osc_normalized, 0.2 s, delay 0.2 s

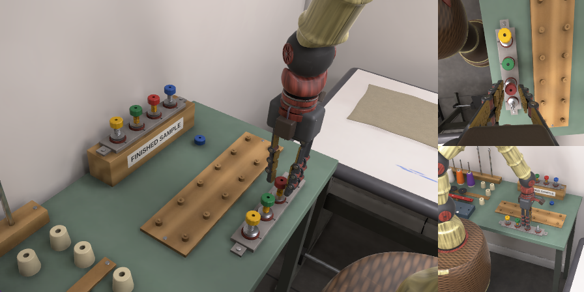R 367 -270 68, -1 0 -100, 100 -3 -1, 35. Camera 147 349 623, 42 -68 -60, -82 -57 7

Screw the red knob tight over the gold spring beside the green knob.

[0.002, 0.005, 0.002, 0.002, 0.002, 0.346, 0.68]
